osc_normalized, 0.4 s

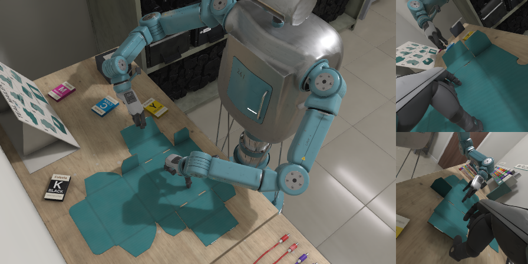R 479 -196 65, 1 7 -100, 11 99 7, 26, tips 16 18 107, 16 75 107, 6 44 75. L 479 50 15, 1 -2 -100, -17 99 -2, 66, tips 18 10 122, 16 -98 126, 6 -43 74. Base. Camera 919 648 1169, -42 -48 -77, -79 61 5

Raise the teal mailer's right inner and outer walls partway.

[0.004, -0.016, -0.189, 0.198, -0.017, 0.003, 0.61, 0.006, 0.030, 0.002, 0.008, -0.039, 0.000, 0.000, 0.000, 0.000, 0.000, 0.000, 0.000, 0.000, 0.000, 0.000, -0.06, 0.000, 0.000, 0.000, -0.006, -0.007, -0.001, 0.000, 0.000, 0.000, 0.000, 0.000, 0.000]
